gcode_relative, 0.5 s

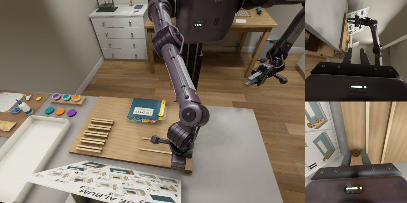R 670 -204 37, 0 0 -100, -98 21 0, 30. L 337 197 132, 48 -88 0, 0 0 100, 24. Base. Camera 908 -265 663, -68 -3 -73, 4 100 -8

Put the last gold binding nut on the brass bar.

T1 G91 G1 X-0.9 Y-0.8 Z9.5 A0.0 B0.0 C0.3 S0.0
